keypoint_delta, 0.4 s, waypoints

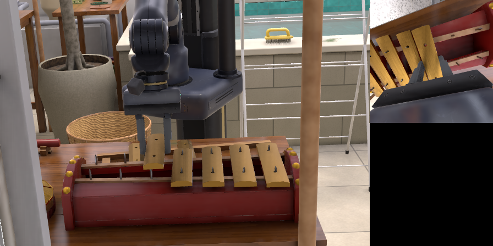R -81 453 1131, 0 99 -16, -100 0 1, 39. Base. Camera 585, -2 34 94, 100 5 0

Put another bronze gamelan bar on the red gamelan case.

R493502494480500499520500498 B500500500
